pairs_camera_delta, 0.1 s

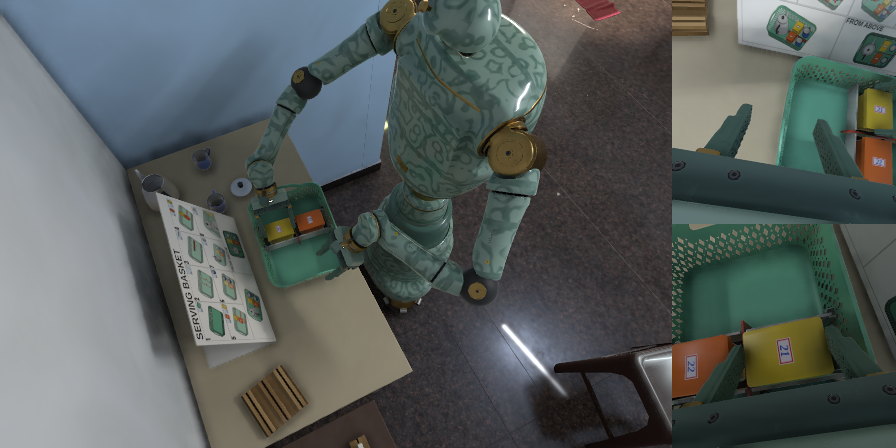R -186 15 1379, 22 88 42, -94 31 -16, 87. L -30 115 1206, -61 52 60, -33 -85 41, 68. Base. Camera 1310, 0 -44 -90

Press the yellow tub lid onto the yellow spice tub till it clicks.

R: position x=+1 y=-6 z=-10 rotation rx=+0.3 ry=-0.4 rz=+0.1 grip=-11 | L: position x=+1 y=-1 z=-1 rotation rx=+0.0 ry=-0.1 rz=+0.0 | base forward=+0 left=+0 turn_left=+0.0
